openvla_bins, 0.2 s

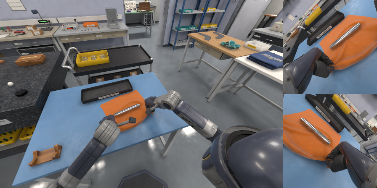R 51 108 656, -1 69 72, -57 -60 56, 0, tips 16 38 123, 21 49 125, 4 44 124, -12 47 121, -28 49 110. L -151 193 574, 0 68 73, 42 67 -62, 0, tips 16 -37 123, 22 -49 125, 4 -44 124, -12 -47 122, -28 -49 109. Base. Camera 1378, 0 -70 -72

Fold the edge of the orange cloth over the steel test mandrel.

128 128 128 128 128 128 0 128 128 128 128 128 128 128 128 128 128 128 128 128 128 128 128 128 128 128 128 128 0 128 128 128 128 128 128 128 128 128 128 128 128 128 128 128 128 128 128
